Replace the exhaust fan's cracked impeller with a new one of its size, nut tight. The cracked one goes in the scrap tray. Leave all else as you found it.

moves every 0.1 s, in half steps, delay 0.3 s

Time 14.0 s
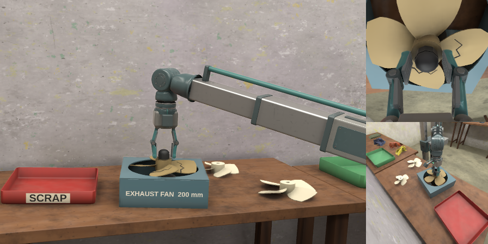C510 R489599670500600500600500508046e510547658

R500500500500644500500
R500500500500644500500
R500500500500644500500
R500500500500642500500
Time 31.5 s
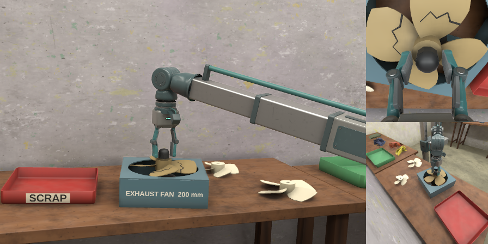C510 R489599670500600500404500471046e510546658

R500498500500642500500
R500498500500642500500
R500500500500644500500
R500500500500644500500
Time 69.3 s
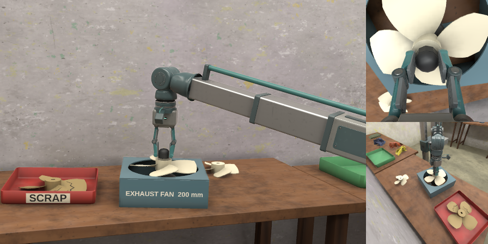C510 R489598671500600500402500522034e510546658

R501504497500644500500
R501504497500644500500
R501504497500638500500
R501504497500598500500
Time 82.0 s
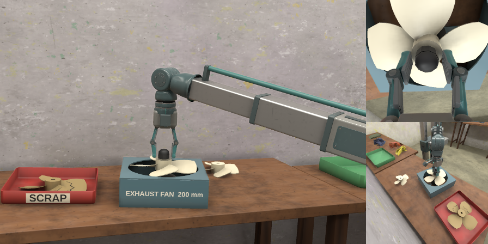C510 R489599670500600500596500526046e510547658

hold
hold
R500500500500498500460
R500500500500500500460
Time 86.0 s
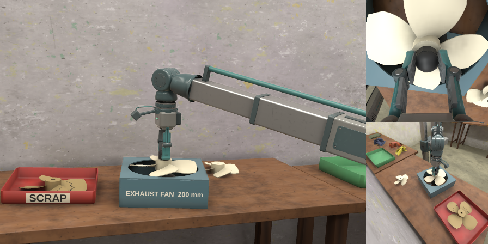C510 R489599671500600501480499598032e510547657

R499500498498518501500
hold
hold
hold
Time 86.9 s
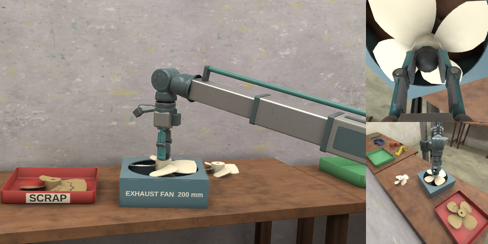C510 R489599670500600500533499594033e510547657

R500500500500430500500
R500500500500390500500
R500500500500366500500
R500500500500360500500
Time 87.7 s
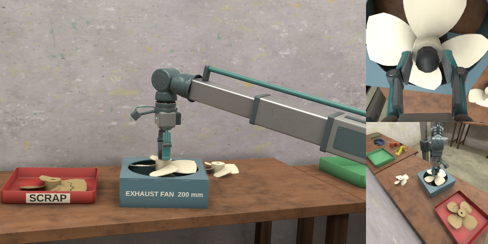C510 R489599670500600500453500588046e510547658

R500500500500356500500
R500500500500356500500
R500500500500358500500
R500500500500358500500
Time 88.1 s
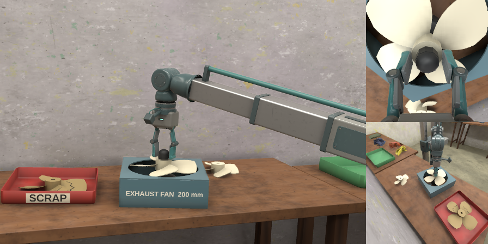C510 R489599670500600500406500535046e510547658

R500500500500358500500
R500500500500356500500
R500500500500356500500
R500500500500356500500
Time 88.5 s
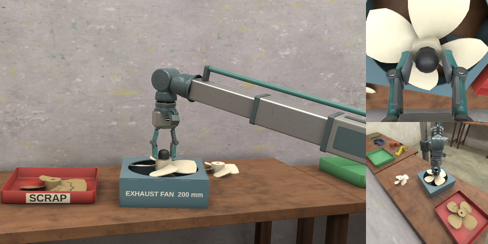C510 R489599670500600500417500445046e510547658

R500500500500358500500
R500500500500358500500
R500500500500358500500
R500500500500356500500
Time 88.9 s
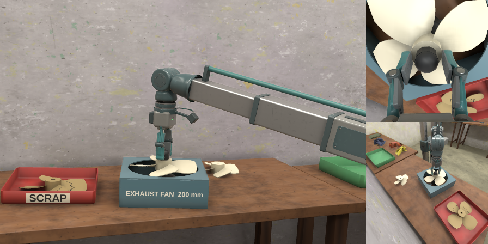C510 R489599670500600500485500401046e510547658

R500500500500356500500
R500500500500356500500
R500500500500356500500
R500500500500356500500
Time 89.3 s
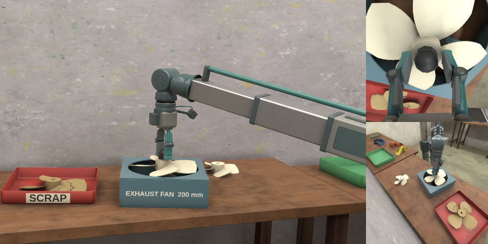C510 R489599670500600500555500416046e510547658

R500500500500358500500
R500500500500358500500
R500500500500358500500
R500500500500382500500
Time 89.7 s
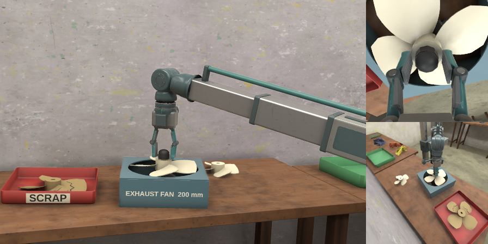C510 R489599670500600500599500485046e510547658

R500500500500426500500
hold
hold
R500500500500498500460
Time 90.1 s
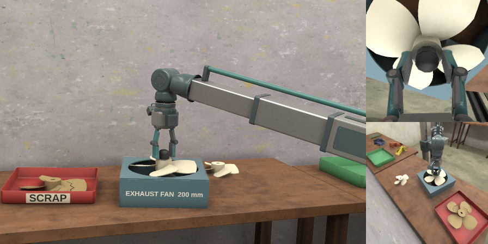C510 R489599670500600500579500561046e510547658

R500500500500500500460
R500500500500500500460
R500500500500500500460
hold
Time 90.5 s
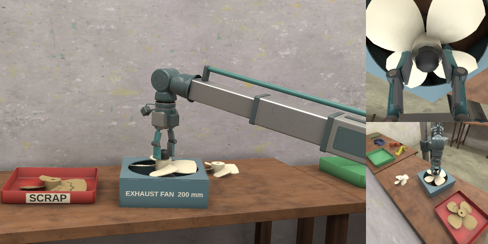C510 R489599670500600500570500572046e510547658

hold
hold
hold
R500500500498544501500
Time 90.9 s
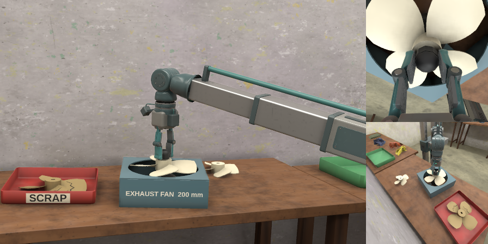C510 R489599670501600500570499572034e510547658

R500500500498586501500
R500500500501620502500
R500500500501630502500
R500500500501632502500
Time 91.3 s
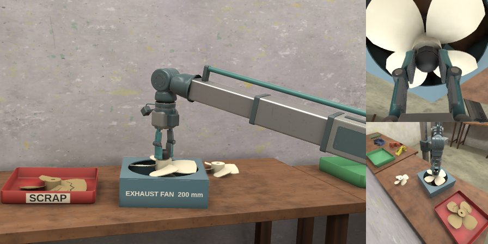C510 R489599670501600500577499563034e510547658

R500500500498632501500
R500500500498632501500
R500500500501632502500
R502500499501634502500
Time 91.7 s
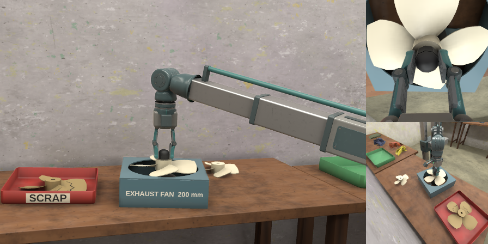C510 R489599670500600500600500503034e510547657

R502500499501634502500
R502500499501634502500
R502500499500632500500
R502500499500632500500
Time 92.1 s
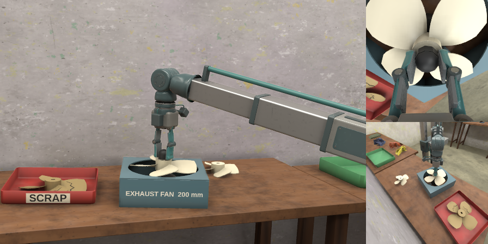C510 R489599670500600500567500426034e510547658

R502500499500632500500
R502500499500632500500
R502500499500634500500
R502500499500634500500
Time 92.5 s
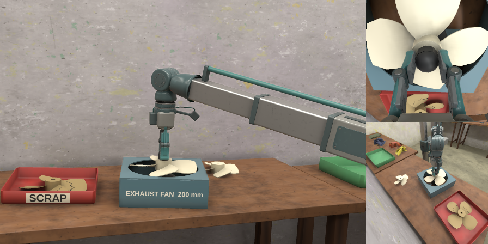C510 R489599671500600500496500400034e510547658

R501500497502634499500
R501500497502632499500
R501500497500632500500
R501500497500632500500
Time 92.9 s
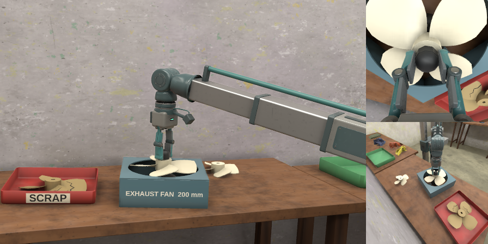C510 R489599671500600500434500425034e510547658

R501500497500632500500
R501500497500632500500
R501500497500632500500
R501500497499624498500
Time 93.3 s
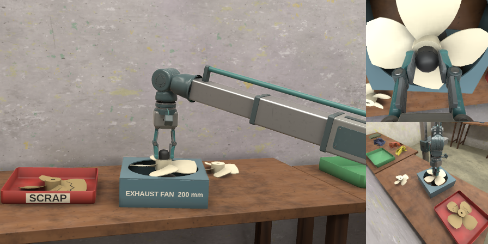C510 R489600671500600500400500502034e510547658

R501500497499614498500
R499500498500606500500
R499500498500604500500
R499500498500602500500
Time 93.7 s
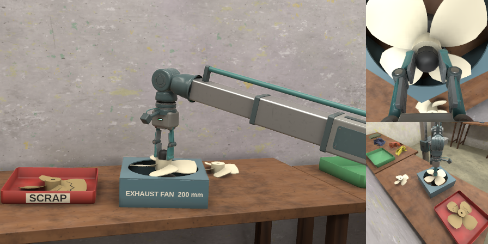C510 R489600671500600500423500563034e510547658

R499500498498602501500
R499500498498602501500
R499500498498598501500
R499500498498570501500
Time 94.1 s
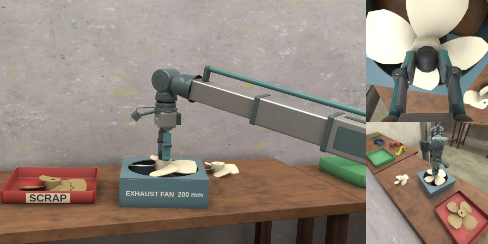C510 R489600671500600501474499596034e510547657

hold
hold
R502500499500504500500
hold
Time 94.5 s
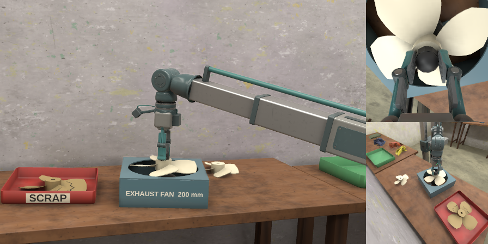C510 R489600671500600500527500596034e510547658

hold
R501500497499500498513
hold
hold
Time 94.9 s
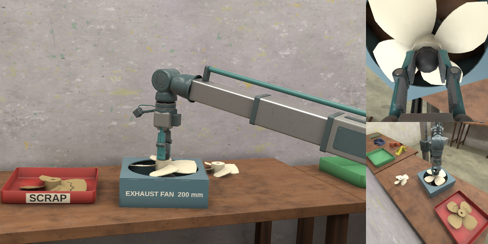C510 R489600671500600500533500594033e510547658

R500500500
hold
hold
R500500500500476500500
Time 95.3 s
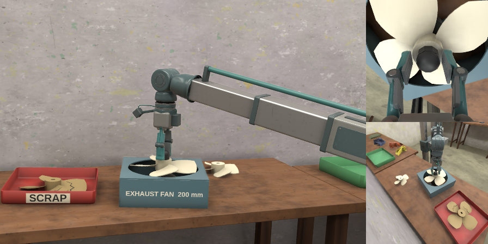C510 R489600670500600500534500594046e510547657

R500500500500434500500
R500500500500394500500
R500500500500372500500
R500500500500364500500
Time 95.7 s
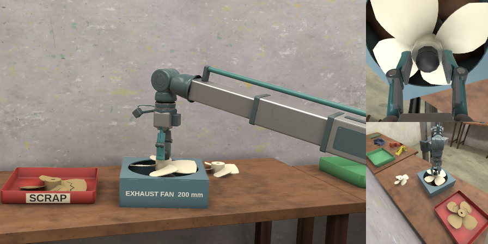C510 R489600670500600500521500598046e510547658

R500500500500364500500
R500500500500362500500
R500500500500364500500
R500500500500386500500
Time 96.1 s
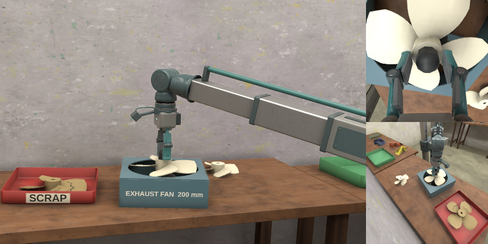C510 R489600670500600500456500590046e510547658

R500500500500430500500
hold
hold
R500500500500498500460
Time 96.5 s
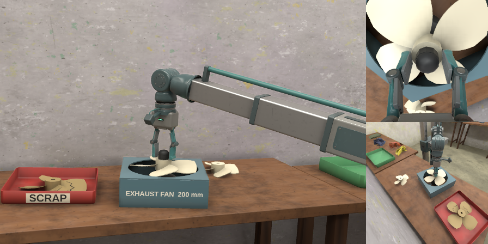C510 R489600670500600500407500538046e510547657

R500500500500500500460
R500500500500500500460
hold
R500500500500500500460
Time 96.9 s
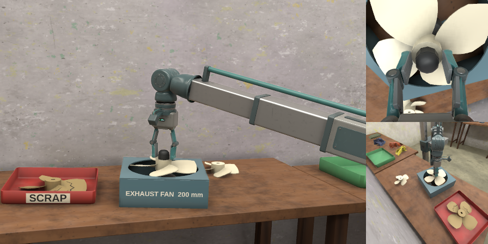C510 R489600670500600500405500530046e510547657

hold
hold
hold
hold
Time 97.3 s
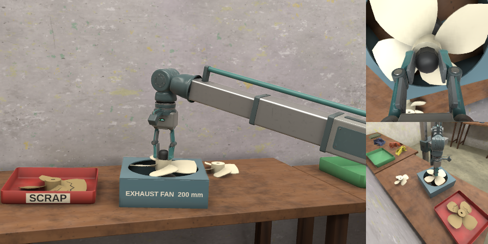C510 R489600670500600500405500530034e510547657

hold
R500500500500530500500
R500500500500560500500
R500500500500584500500
R500500500500592500500
R502500499500594500500
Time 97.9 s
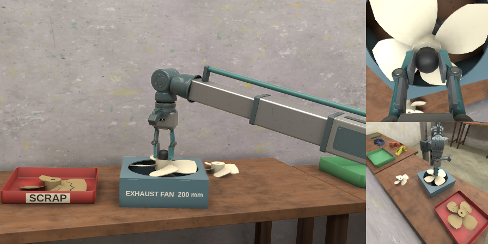C510 R489600670500600500405500533034e510547657

R502500499500590500500
R502500499500564500500
hold
hold
